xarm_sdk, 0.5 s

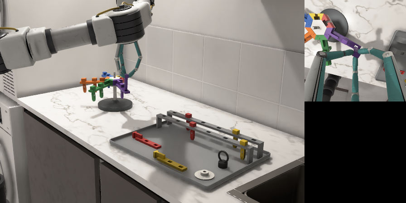R 555 -111 174, -1 3 -100, -22 -97 -3, 13, tips 0 -11 198, 13 7 199, -11 7 199. Base. Camera -357 -1445 588, 59 75 -31, 79 -62 0
arm.set_servo_cartesian([555.2, -110.9, 174.1, -178.4, 1.2, -12.8])
arm.set_gripper_position(64)
arm.move_thumb(0.0, -11.2, 198.2)
arm.move_index(12.9, 7.5, 198.7)
arm.move_middle(-11.0, 6.5, 198.7)
base.move(0.0, 0.0, 0.0)

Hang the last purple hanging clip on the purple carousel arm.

arm.set_servo_cartesian([556.0, -109.7, 128.9, -179.1, 1.3, -12.5])
arm.set_gripper_position(1)
arm.move_thumb(0.0, -3.8, 195.8)
arm.move_index(-2.0, 1.1, 193.7)
arm.move_middle(3.8, 1.1, 193.6)
base.move(0.0, 0.1, 0.0)
